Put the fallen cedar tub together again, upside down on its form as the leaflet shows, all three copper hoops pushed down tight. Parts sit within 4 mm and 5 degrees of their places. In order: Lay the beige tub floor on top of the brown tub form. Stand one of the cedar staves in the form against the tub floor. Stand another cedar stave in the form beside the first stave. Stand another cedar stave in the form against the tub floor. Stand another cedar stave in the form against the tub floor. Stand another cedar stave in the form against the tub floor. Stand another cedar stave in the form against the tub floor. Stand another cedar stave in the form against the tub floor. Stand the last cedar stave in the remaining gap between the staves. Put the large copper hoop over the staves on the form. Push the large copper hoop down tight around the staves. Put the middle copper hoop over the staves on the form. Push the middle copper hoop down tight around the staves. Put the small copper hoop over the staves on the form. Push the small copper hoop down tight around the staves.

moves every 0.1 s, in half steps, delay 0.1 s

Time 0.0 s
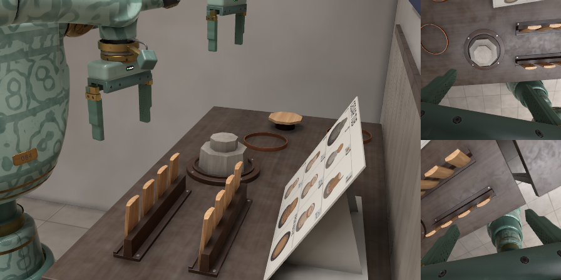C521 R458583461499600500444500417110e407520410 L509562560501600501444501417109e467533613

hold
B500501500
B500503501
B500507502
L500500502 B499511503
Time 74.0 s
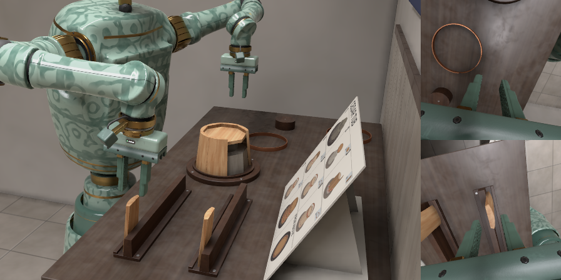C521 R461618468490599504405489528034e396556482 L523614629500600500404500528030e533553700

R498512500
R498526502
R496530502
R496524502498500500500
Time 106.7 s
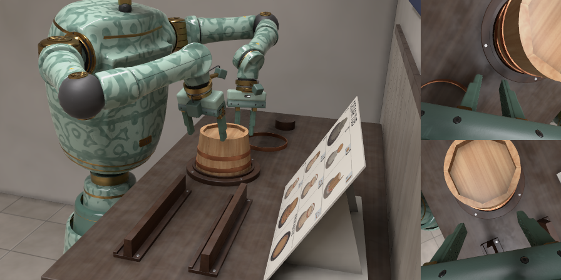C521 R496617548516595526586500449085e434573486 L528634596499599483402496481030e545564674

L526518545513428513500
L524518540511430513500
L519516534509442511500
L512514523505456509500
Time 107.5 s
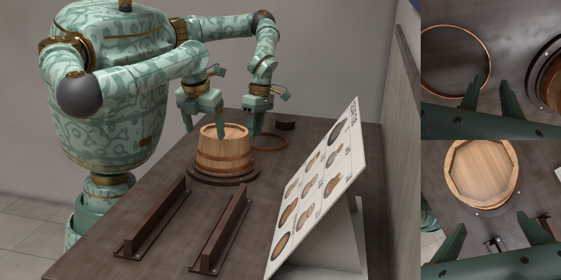C521 R496616548516595526585500448085e434573486 L535640607494599492437489423030e543564681

L498502500
L500520502500500498500
L500538500500502496500
L500540498
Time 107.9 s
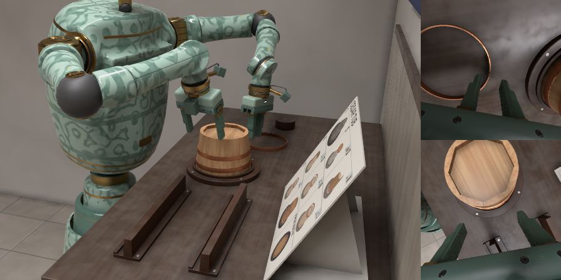C521 R496616548516595526585500448085e434573486 L535643607495600492437490423030e544566680

L500532498e503510488
L500518500
L500508500500500498470
hold
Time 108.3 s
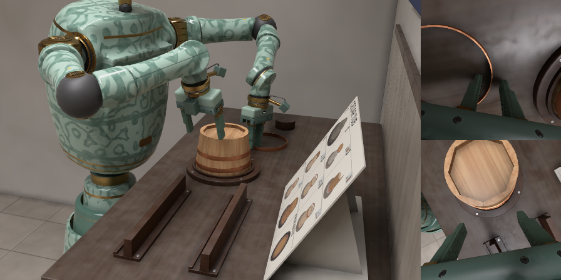C521 R496616548516595526585500448085e434573486 L535649607496600492437491423030e544568678

hold
hold
L498494500
L496470500500504500500
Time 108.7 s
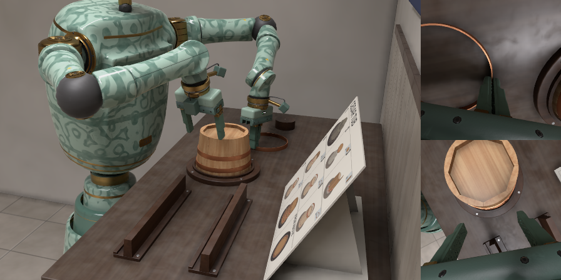C521 R496616548516595526585500448085e434573486 L535650607496600492437491423001e544568678

L492442497500512500500
L475420486500532500500
L458410472502552502500
L451406463502562502500
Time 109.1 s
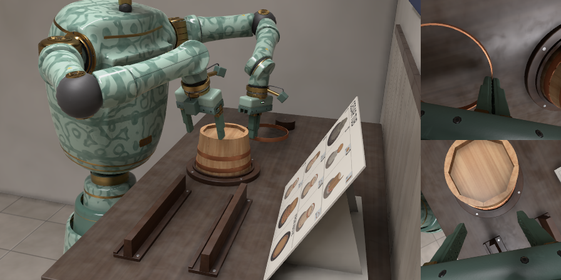C521 R496616548516595526585500448085e434573486 L531636605494600492424491435001e544559676

L447404461502566500500
L445406461502568500500
L440414456502568502500
L429440445502568502500
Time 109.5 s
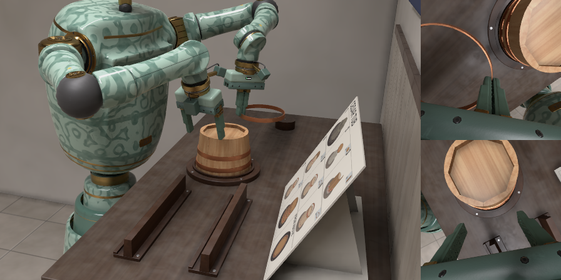C521 R496616548516595526585500448085e434573486 L520615596491600498402491481001e543548664

L420468436500570500500
L420502436500568500500
L425524441500562502500
L442534454500550502500
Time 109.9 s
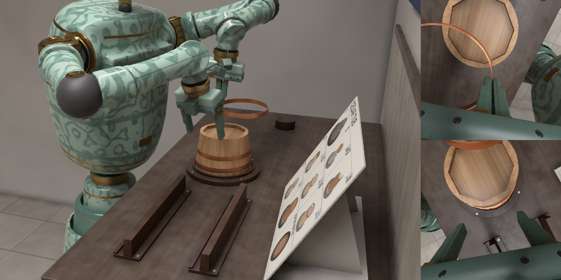C521 R496617548516595526585500448085e434573486 L505610584491600503404491527001e541547646

L463532470498534500500
L483520488498516500500
L494506497
hold
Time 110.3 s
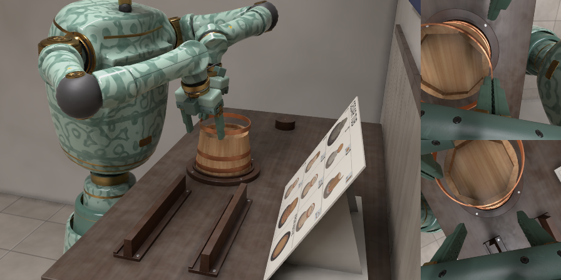C521 R496616548516595526585500448085e434573486 L495616576492599506415490552001e539552633

hold
hold
hold
L502500502
hold
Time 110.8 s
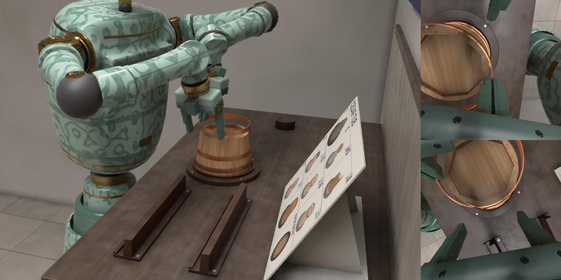C521 R496617548516595526585500448085e434573486 L495616576492599506415490552001e539552634

hold
L500498500
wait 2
L500502498502502502500
L501504494502502504500
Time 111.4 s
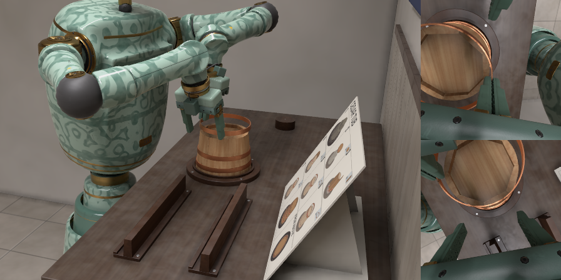C521 R496616548516595526585500448085e434573486 L496616576491599506416489552001e539553633

L499502494502500504500
L498502496503498506500
L500502498503500506500
L500502500503500506500
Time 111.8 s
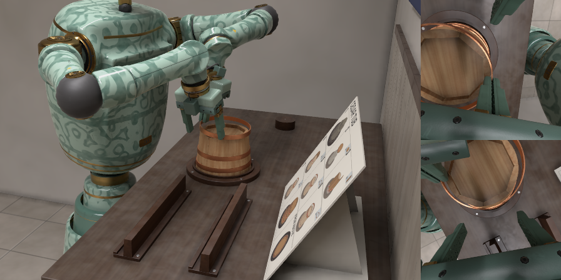C521 R496617548516595526585500448085e434573486 L496617575486599509416484552001e539555633

L498502502
L496502504500500500500
L493500505
L496500504498500498500
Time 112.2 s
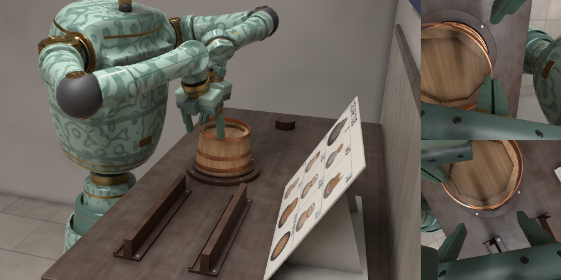C521 R496617548516595526585500448085e434573486 L495618575485598510416482552001e539556633

L498504502496500496500
L498508502497500492500
L500510502495500491500
L500510500495500491500
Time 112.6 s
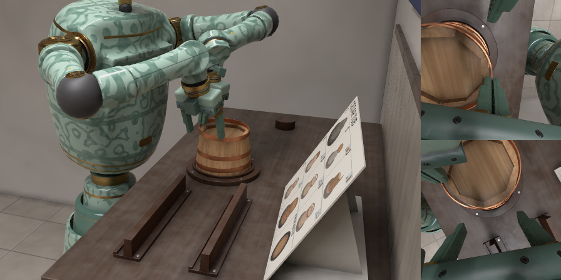C521 R496617548516595526585500448085e434573486 L495620576489599507416488552001e539555633

L498508500
L498504500498500498512
hold
hold
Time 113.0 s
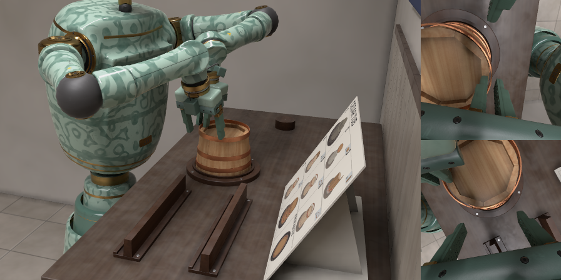C521 R496616548516595526585500448085e434573486 L495620576492600505415490552013e539555632

hold
L504498500498500500540
L525482508492500503540
L551468517484500504540
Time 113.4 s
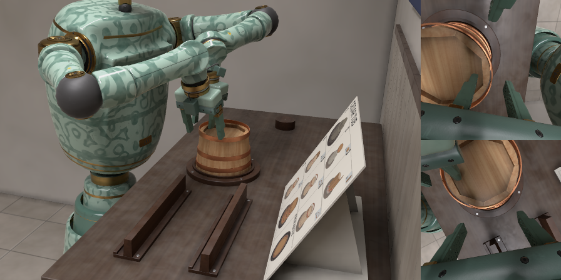C521 R496617548516595526585500448085e434573486 L497619576491600503415491553053e540555636

L582468530471500507532
L599480535465500511500
L593500533467498509500
L570516525475498506500
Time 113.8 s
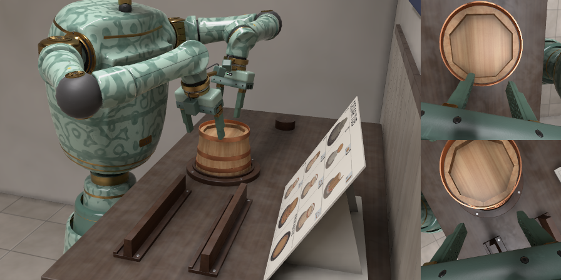C521 R496616549516595526585500448085e434573486 L517615583485597480415498553076e546564663

L537512514486500503500
L510504505
hold
hold
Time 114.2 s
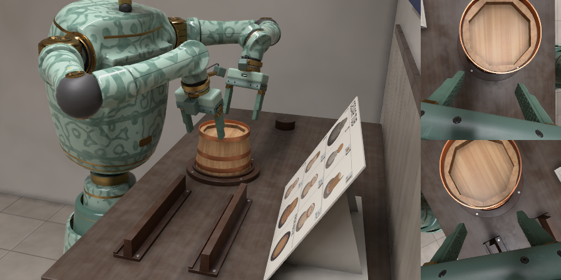C521 R496616548516595526585500448085e434573486 L522617585484595474415500553085e546569670

hold
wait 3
L498498498
L496498498
hold
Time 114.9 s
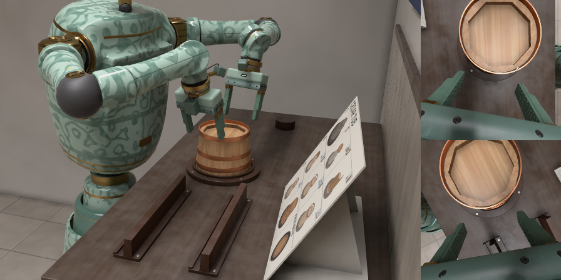C521 R496617548516595526585500448085e434573486 L522617585484595474415500553085e546568670

hold
hold
R507506515
R515512528 L498500498
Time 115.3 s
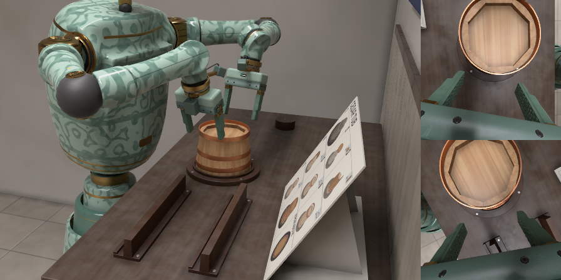C521 R497617550517595526585500448085e435574486 L521617585484595474415500553085e546568670

R517512532 L489510485500498500500
R515514528 L482520474
R509520515 L486526479
R503524506 L495526491
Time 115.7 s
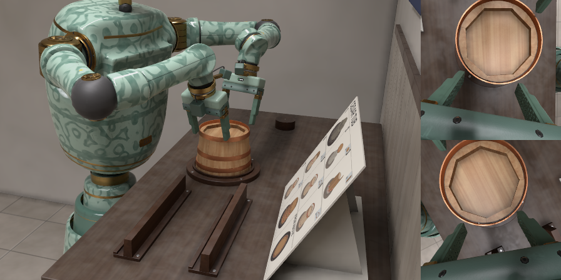C521 R500621555516595526585500448085e441576489 L519621581484595474415500553086e546570665

R502526504500500500500 L496526498
R502524502 L496524496
R500516502 L496514496
hold
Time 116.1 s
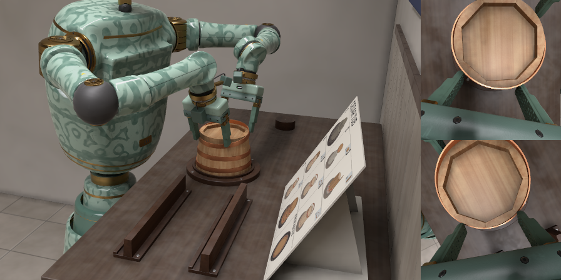C521 R500625555516595526585500448085e441578489 L519625581484595474415500553085e546573665

L498502500
hold
R498502502 L500496500
R498484500 L500472502
R496468498 L502448504
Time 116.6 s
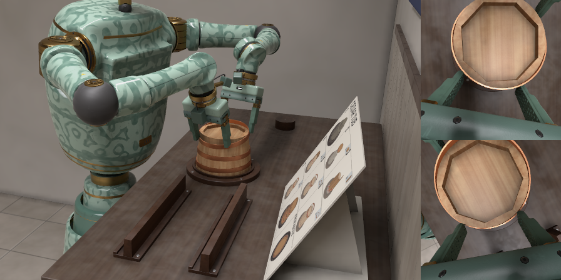C521 R500625555516595526585500448085e441578489 L519624581484595474415500552085e546572665

R498472502 L498456500
R501490506 L494484495
R504508504 L496508496
R502520500 L500520500
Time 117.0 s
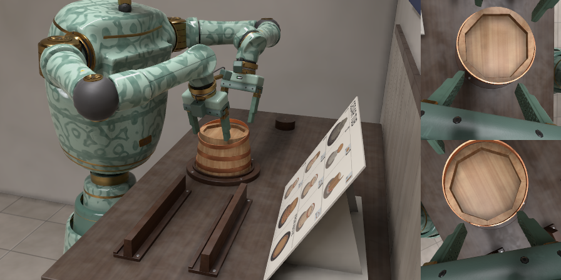C521 R500621556516595526585500448085e442576489 L518618580484595474415501552085e546569664

R498522500 L500522502
R498524500 L498522500
R498524500 L498524498
L498524498
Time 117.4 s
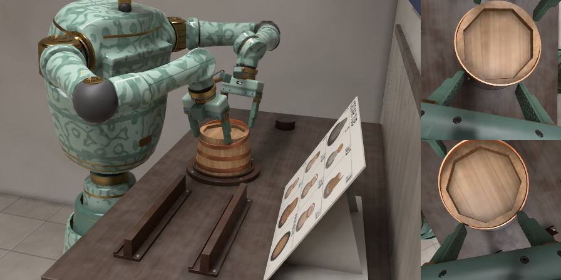C521 R501622556519595526585497448085e440578489 L519623581485595473414501552085e546572664

L500516498
hold
hold
hold
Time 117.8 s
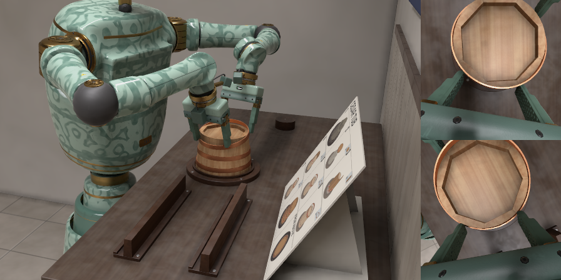C521 R501625555516595526585500448085e441578489 L519625580484595474415500552085e546573665

R493498493 L505490509
R486496483 L510476519500498500500
R486502483 L510454517500486496500
R491516489 L509440511503468492460
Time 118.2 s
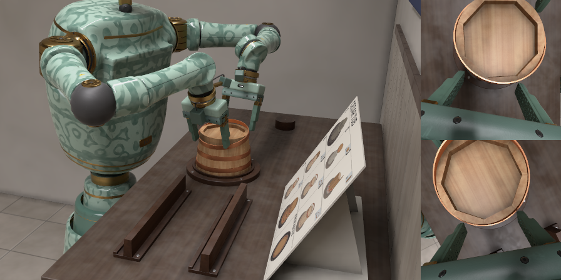C521 R499624553516595526585500448085e439578488 L520623582484595474415500552085e546572667

R498526498 L506452501507444487460
R504528504 L505470492512424481460
R507524511 L503480490516416479481
R507518515 L501484492518414482500
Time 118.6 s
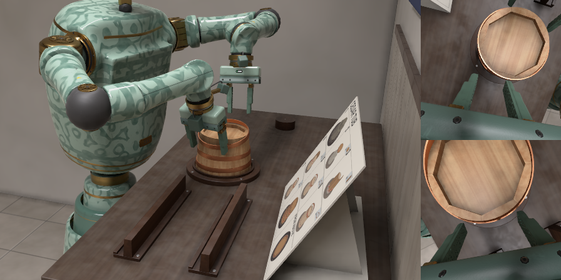C521 R499630553516595526585500448085e438582488 L522612582508597478401510507030e544553659

R505512511 L497486494520416484500
R502510502 L495490493521414486500
R498510502 L492498495523416490500
R498510502 L490502497523420494500
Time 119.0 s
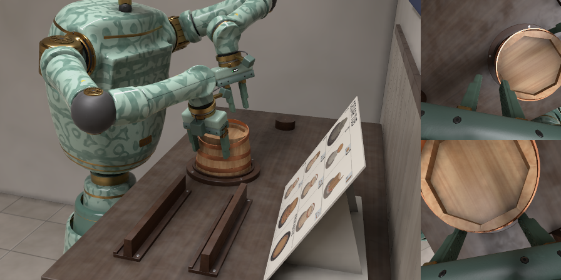C521 R500633554516595526585500448085e439583489 L521610580525597504418524449030e534535639

L490506497520430498500
R500506502 L490508497514446499500
L494504499508470501500
hold
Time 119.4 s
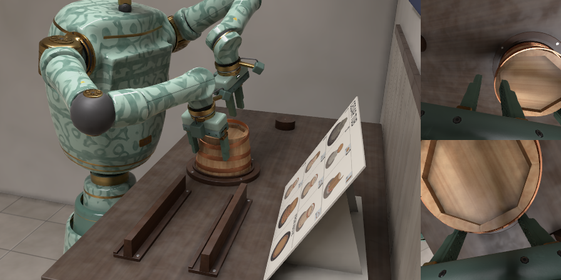C521 R500634554516595527585500448085e439584489 L518612580519594529450534420030e526531628

hold
hold
hold
L502500502
L502502502
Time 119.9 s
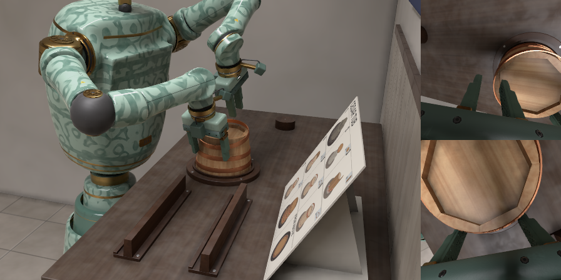C521 R500634554516595527585500448085e439584489 L518611580518594529451534420030e526531628

hold
hold
hold
L496514500e507514495
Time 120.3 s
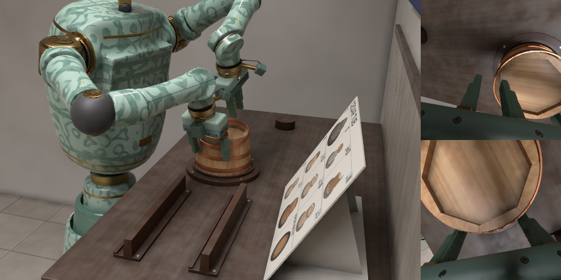C521 R500634554516595527585500448085e439584489 L519612580518594529451534420030e527531628

L494528499
L496528504
L499520506
L502512504
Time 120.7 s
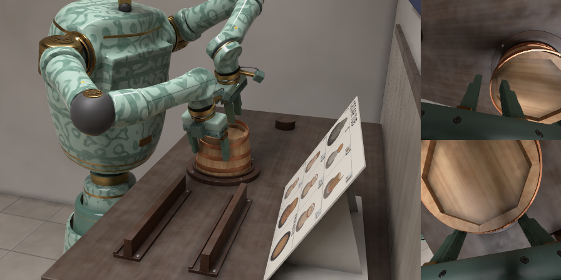C521 R500634554516595527585500448085e439583489 L518617580518594529451534420030e528535627

hold
hold
L500500502500500500470
hold
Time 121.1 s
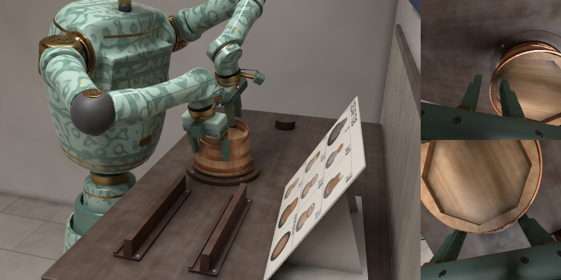C521 R500634554516595527585500448085e439583489 L518618580518594529451534420015e528535627

hold
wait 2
L502496500
L502494500
L502492500498500500500
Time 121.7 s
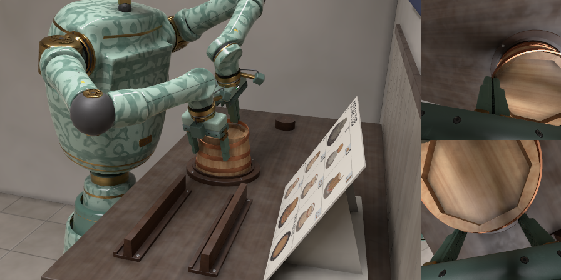C521 R500634554516595527585500448085e439584489 L518618580518594529451534420001e528535627

L502492500496500502500
L502494502494500503500
L502496504493500505500
L502496504491500505500
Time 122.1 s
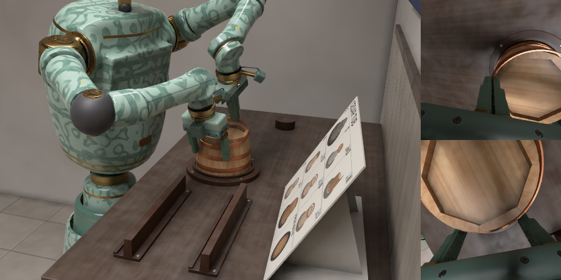C521 R500634554516595527585500448085e439584489 L518617580515596525450529419001e530535630

R498502502 L504498504489500505500
R496494498 L504500504491500507500
R495484493 L503500506493500505500
R491468487 L502500504496500502500
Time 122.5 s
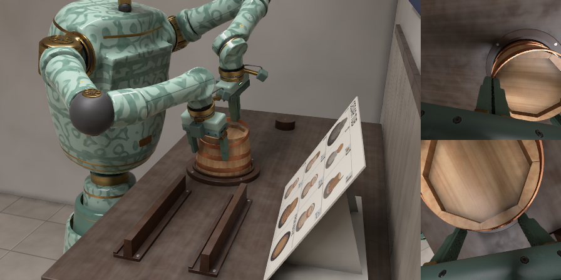C521 R499632553516595526585500448085e438583489 L518617580511598518449521417001e533537635

R486454481
R488444483
R491442487
R495452491
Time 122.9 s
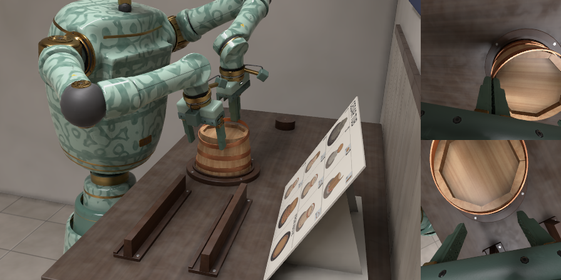C521 R497622550516595526585500448085e435578487 L518617580511598517449520417001e533537635

R495468493e492476495
R496482498
hold
hold
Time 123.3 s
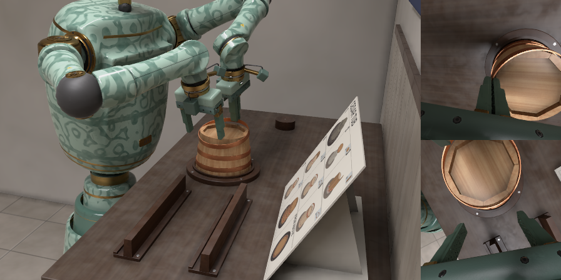C521 R496616548516595526585500448085e434573486 L518617580511598517448520417001e533537635

hold
hold
R500500502
R502500502
hold
R500500502
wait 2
L500496502504500496500
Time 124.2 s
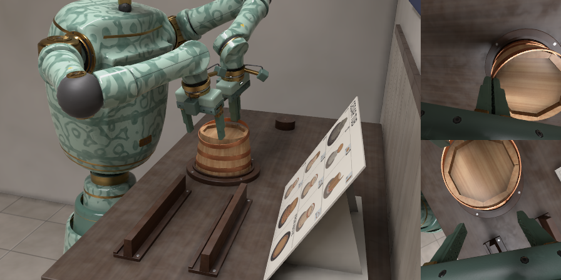C521 R496617549516595526585500448085e434573486 L518617580511598517448520417001e533537635

L500496500507500495500
L500492500509500495500
L498490500507500495500
L498490498504500496500
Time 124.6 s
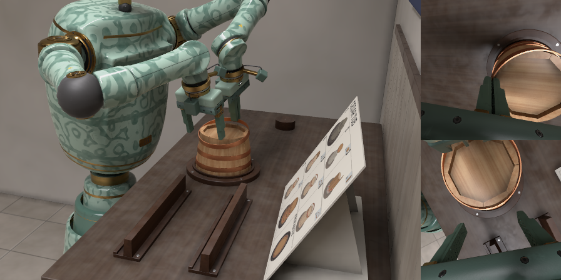C521 R496617549516595526585500448085e434573486 L518617580513597522449525418001e531535632

L498490498
L498488498
L496488498498500502500
L496490498494500503500
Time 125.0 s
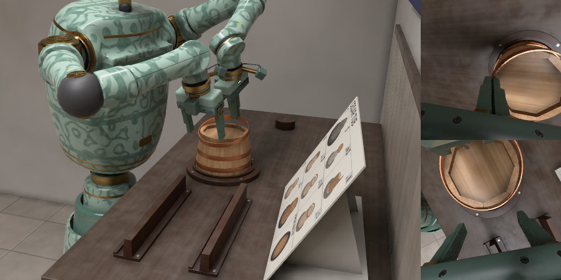C521 R497617549516595526585500448085e434573486 L518615580515596523449528418001e530534631

L498494500491500505500
L498496500491500505500
L498498500494500503500
L498498500496500502500
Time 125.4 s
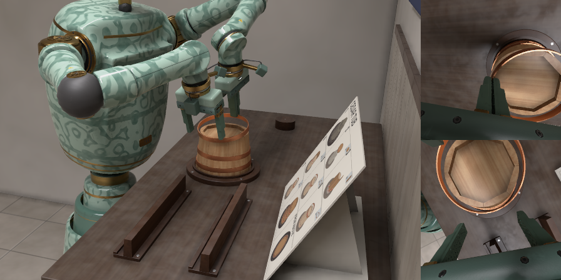C521 R496617549516595526585500448085e434573486 L518614579512598518449521417001e532534634

hold
hold
L500504504497498506500
L501508506495498508500
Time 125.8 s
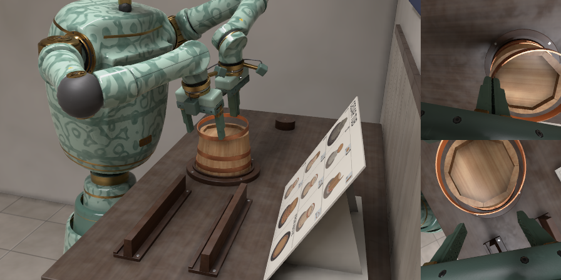C521 R496617549516595526585500448085e434573486 L518614579511598517448520417001e533535635

L503510506493500507500
L503510506493502505500
L501510508496500504500
L501508506496500502500
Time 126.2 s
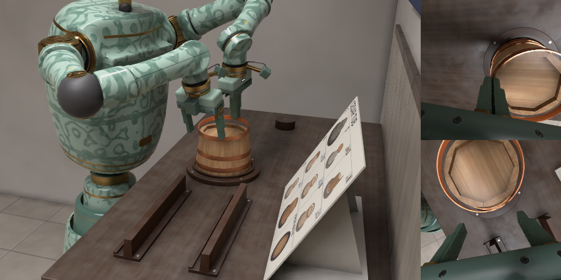C521 R496617549516595526585500448085e434573486 L518616581506599513448514416001e536538639

L502504504
L502502504498500502500
hold
hold
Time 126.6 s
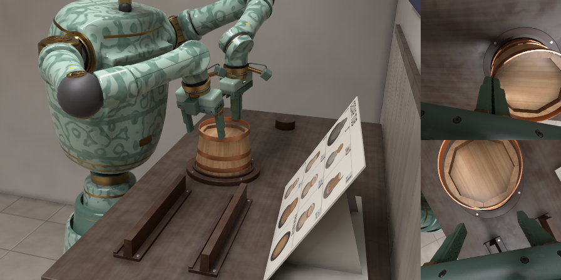C521 R496617549516595526585500448085e434573486 L519618582504599511448512416001e537539641

hold
hold
hold
L498498500
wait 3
L500502500498500502500
L500506500496500502500
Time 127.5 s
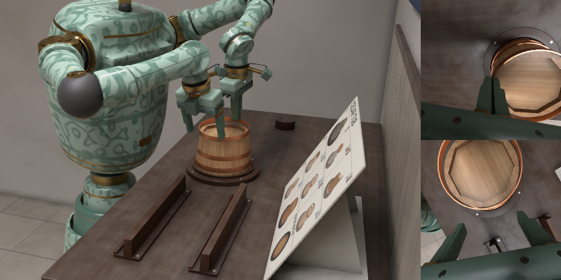C521 R496617549516595526585500448085e434573486 L519618582504599510448511416001e537539641

L500508502494500503500
L500508502492502503500
L500508502492500503500
L500508500496500504500
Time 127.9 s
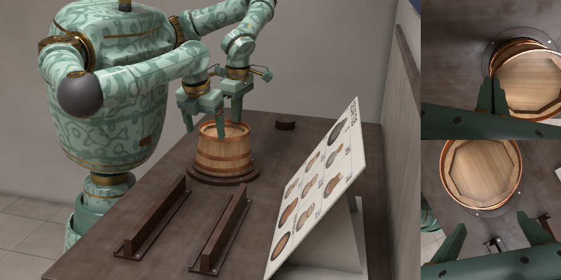C521 R496617549516595526585500448085e434573486 L519620582502600505447505415001e539542644

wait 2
L498500500
hold
L498500500500500500512
hold
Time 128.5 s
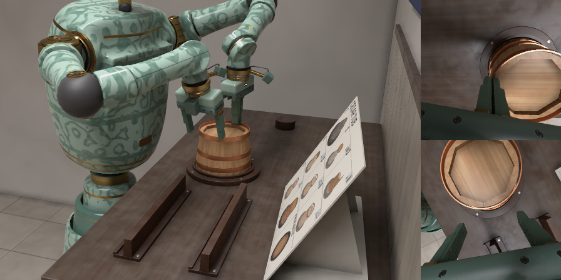C521 R496617549516595526585500448085e434573486 L519620582501600505447505415001e539542645

hold
hold
L500498502
L500492502
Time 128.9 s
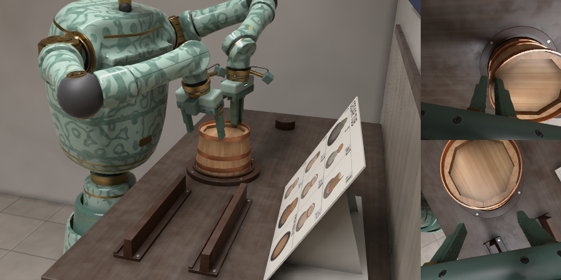C521 R496617549516595526585500448085e434573486 L519620582501600505447505415013e539542645

L500484500498504500500
L502478502496520498500
L504478504493542493540
L506488505489562493540
